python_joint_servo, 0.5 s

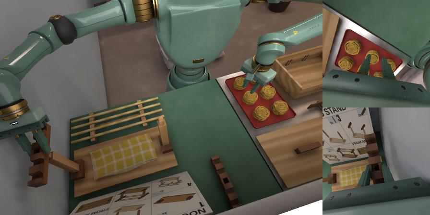R joints 114 71 -90 60 -104 82 -44, 608 -596 264, 55 8 -83, 15 -99 0, 30. L joints 118 40 -114 127 115 -85 45, 407 149 117, 2 -1 -100, -90 -43 -1, 30. Torso joints 240. Base. Camera 825 -229 731, -54 0 -84, 13 99 -9
right.servo_j([1.986, 1.245, -1.577, 1.052, -1.812, 1.423, -0.769])
right.gripper.move(0.030)
left.servo_j([2.053, 0.695, -1.988, 2.216, 1.999, -1.475, 0.781])
left.gripper.move(0.030)
torso.move(0.240)
base.move(0.000, 0.000, 0.000)

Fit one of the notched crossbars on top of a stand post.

right.servo_j([1.914, 1.261, -1.570, 1.070, -1.770, 1.344, -0.749])
right.gripper.move(0.020)
left.servo_j([2.052, 0.693, -1.988, 2.213, 2.001, -1.475, 0.780])
